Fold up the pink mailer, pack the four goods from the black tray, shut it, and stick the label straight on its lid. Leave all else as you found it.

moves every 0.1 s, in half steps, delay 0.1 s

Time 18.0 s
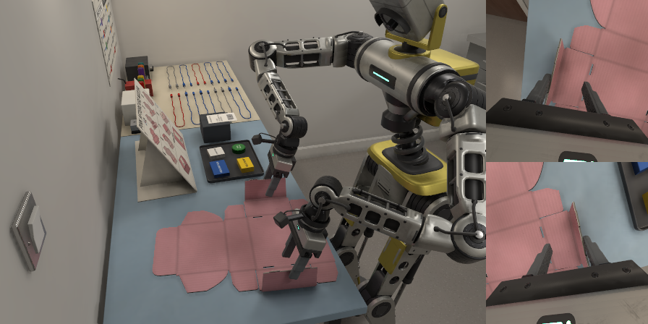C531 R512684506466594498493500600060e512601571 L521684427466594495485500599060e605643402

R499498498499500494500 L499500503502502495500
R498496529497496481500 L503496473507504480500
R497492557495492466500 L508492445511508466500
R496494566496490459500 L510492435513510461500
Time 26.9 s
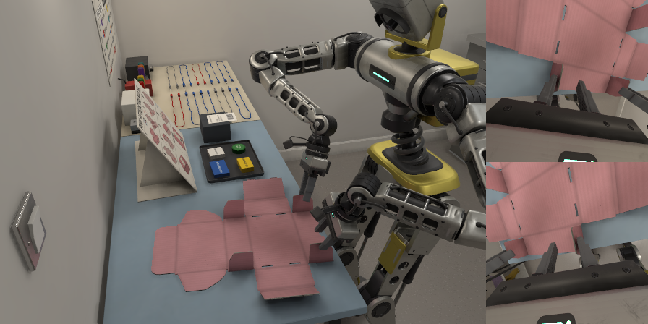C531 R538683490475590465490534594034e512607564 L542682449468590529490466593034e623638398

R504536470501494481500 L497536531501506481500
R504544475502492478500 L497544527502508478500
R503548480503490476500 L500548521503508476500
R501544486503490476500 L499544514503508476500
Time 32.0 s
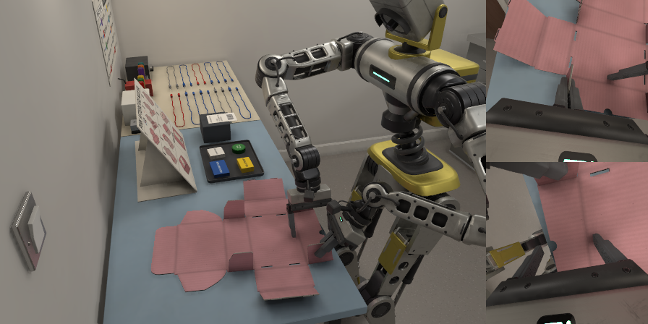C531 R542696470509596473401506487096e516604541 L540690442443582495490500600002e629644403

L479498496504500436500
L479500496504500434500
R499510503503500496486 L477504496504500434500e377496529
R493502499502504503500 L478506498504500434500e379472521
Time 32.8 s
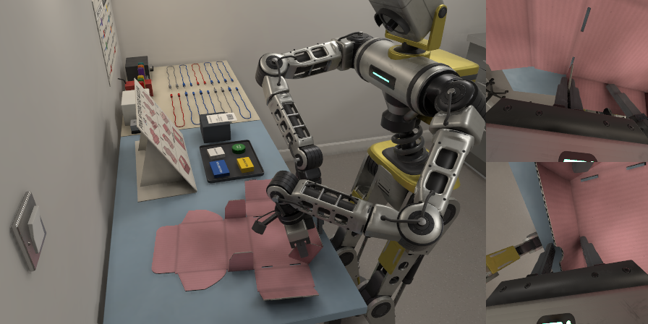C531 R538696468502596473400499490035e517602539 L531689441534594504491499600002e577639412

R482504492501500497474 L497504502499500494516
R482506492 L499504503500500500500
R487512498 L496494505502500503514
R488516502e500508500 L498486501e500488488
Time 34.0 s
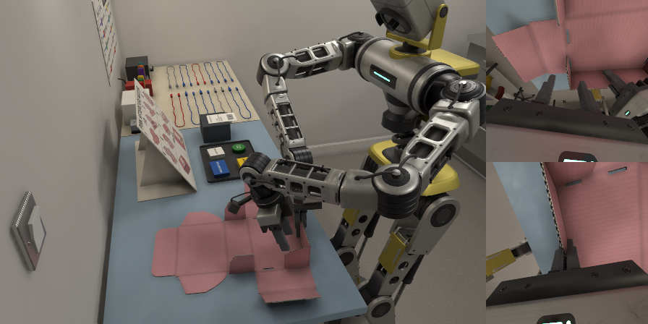C531 R533695466502596472400500490003e517602539 L517674437530595496537493593057e565616411

L425508489516582521513
L431512499515582519500
L437516505515584519514
L441518510515582519500
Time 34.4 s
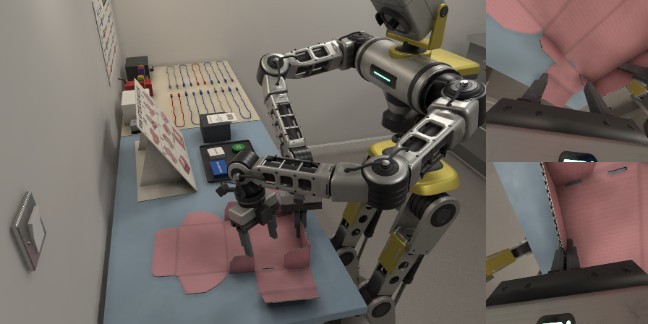C531 R533695466502596472400500490003e517602539 L502675436512599494585493553083e562615414

L448516509514574517500
L463512504510548510500
L482506501505520504500
L493504499501506502500
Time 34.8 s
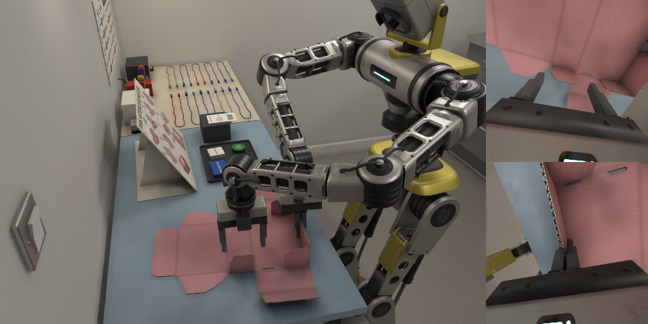C531 R533695466503596472400500490003e517602539 L493678437501600499599499512084e561616416

hold
hold
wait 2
L495506496
hold
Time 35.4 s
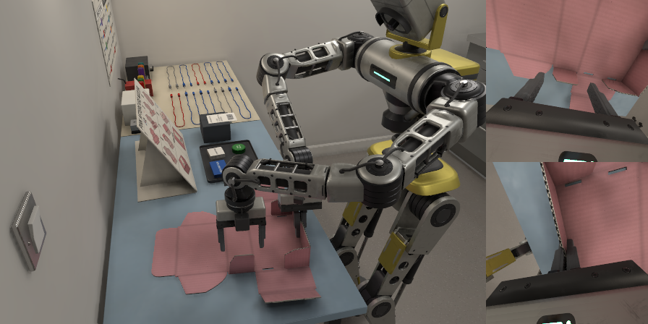C531 R533695466503596472400500490003e517602539 L493678438500600499600500510084e561616415

L495506496
hold
hold
L500518491e504500495
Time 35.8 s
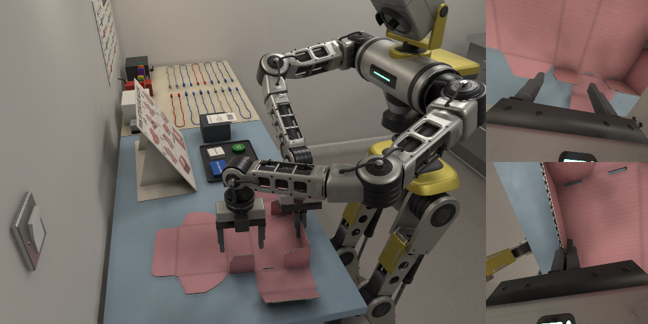C531 R533695466503596472400500490003e517602539 L493678437500600499600500510084e561617416

L503534485e506506494
L501558486e506522503
L500572496502500499496e502528512
L504552500
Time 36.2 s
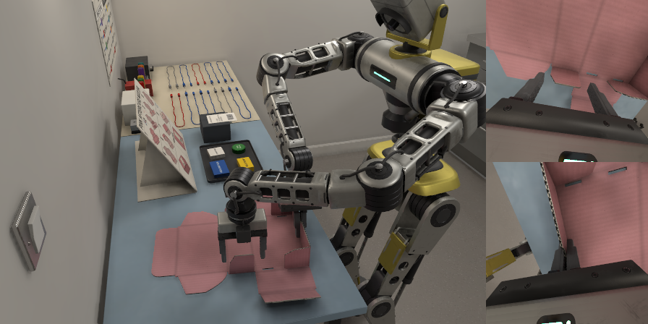C531 R533695466502596472400500490003e517603539 L494687435500600500600500510084e561619415

L509520500
L509502500
L508498498
L511494499
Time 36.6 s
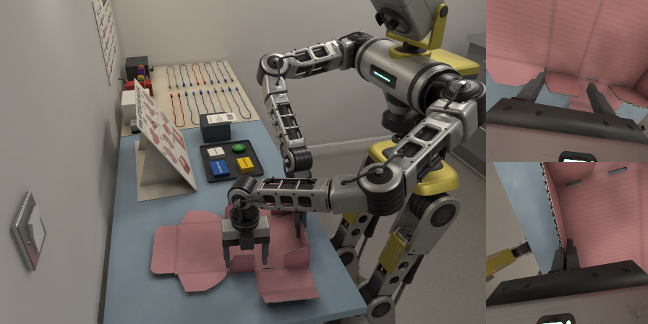C531 R533695466503596472400500490003e517602539 L495690436499600500600501510081e563621415

L516488500501500497497
L522486499
L530486500
L535488501
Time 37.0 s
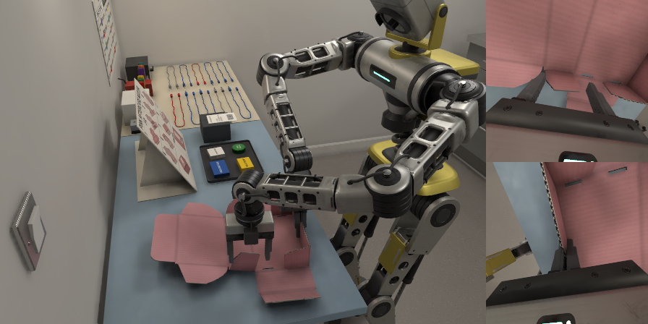C531 R533695466503596472400500490003e517602539 L498686436498600500599502510079e565620412

R493540504 L539490501
L544494501
L547500502501500493496
L547506502
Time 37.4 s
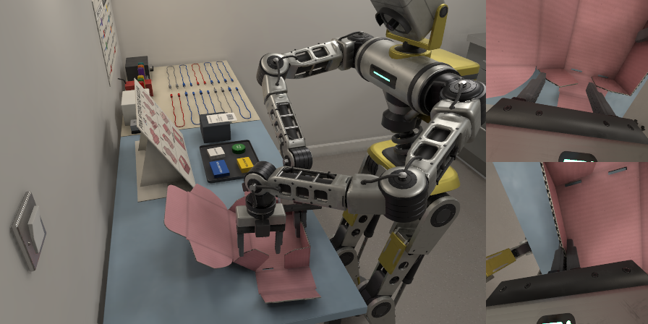C531 R533695466503596472400500490003e517603539 L505681437497600500599503510076e571618405

L545512503501500493497
L545518503
L540524503
L532528500
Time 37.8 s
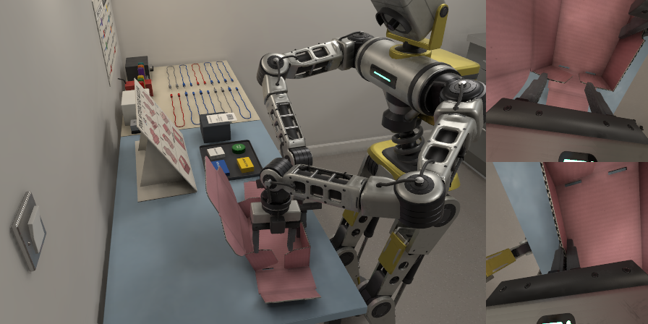C531 R533695466503596472400500490003e517603539 L513680438496600499599504510073e575618402

R495538503 L525532500502500492494
R495524503 L518536499
R495508503502500499521 L508536498
R495502503 L508536498
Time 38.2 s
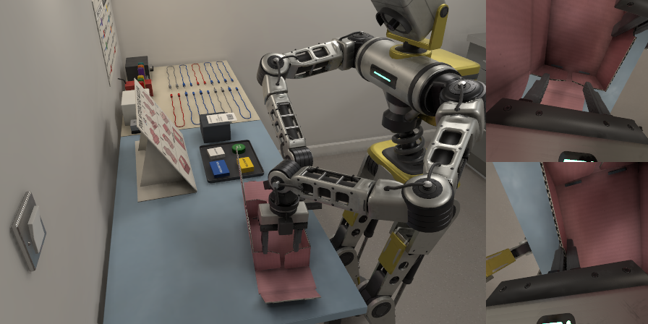C531 R532696466502596473400500490017e517603539 L516682438496600500599503510066e579619400

R497486499500500500510
R497448504
R498416508500502500504
R495414519501516497500e492430532
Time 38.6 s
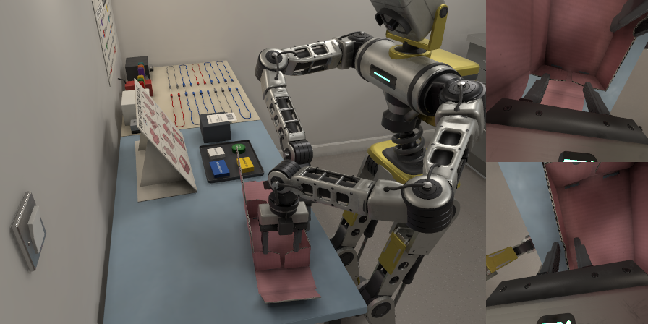C531 R532688467502596473400499491031e516599541 L516682438497600500599503510066e579619400

R491432533503534496505e495436532 Le494506506
R483460548505558497500
R477484561504580495504
R474498569504592495500
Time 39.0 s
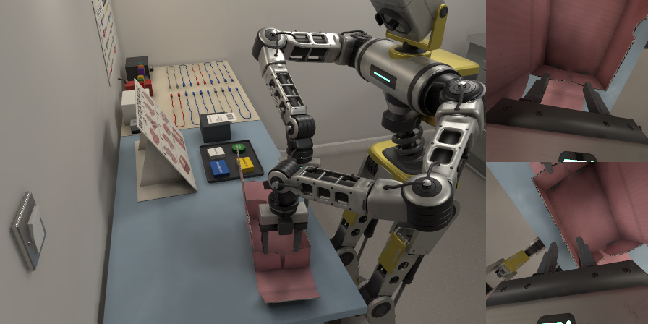C531 R530675478493597476405501531040e514585550 L516682438497600500599503510066e578618400

R473500570506596494505e496484534
R472498568506596494500e497488531
R472498568506594494504e498490533
R473498570506594494500e499490535
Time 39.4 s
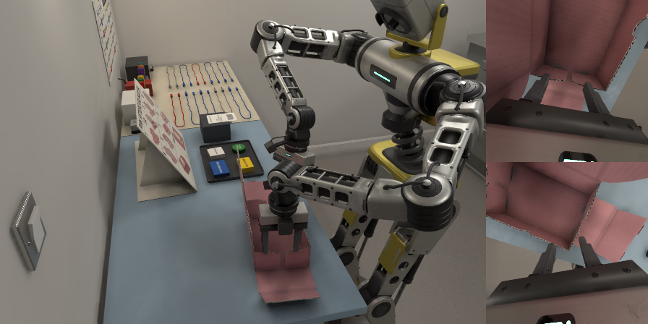C531 R524674493483598488448502585049e513583558 L516682438497600500599503510066e578618400

R471500571503588496506
R459506575483560503500
R452514579463530511505
R451522577453512515500
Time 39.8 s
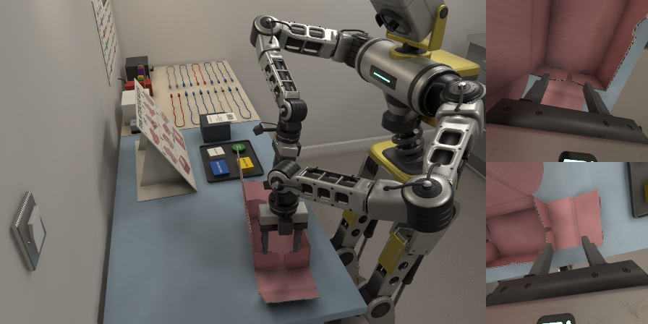C531 R517674507478597488490510599061e513582568 L516682438497600501599503510066e578618400

R457532567454504516500
R471558543472500511500e533584605
R487578521e520592548 Le498510505
R492560507e509564516
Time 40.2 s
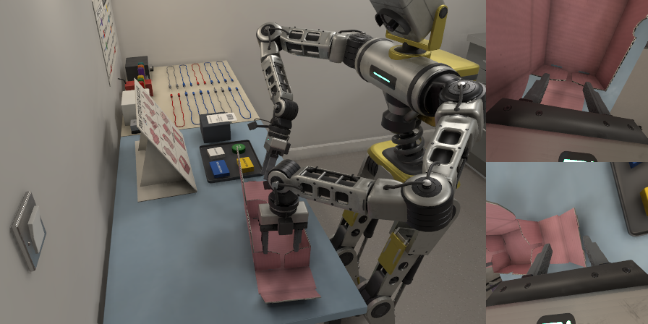C531 R511684520469588464491535593060e519595599 L516682438497600500599503510066e578618400

R495526503e505528504
Re501506497
R496502497
R496504497
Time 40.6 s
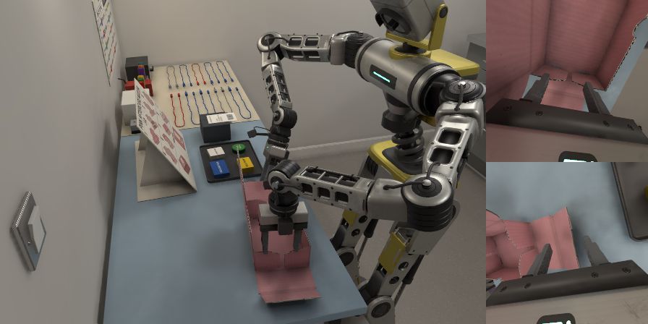C531 R510689520469588465491534594060e520603601 L516682438497600500599503510066e578618400

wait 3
R496502497
R496504497
hold
hold
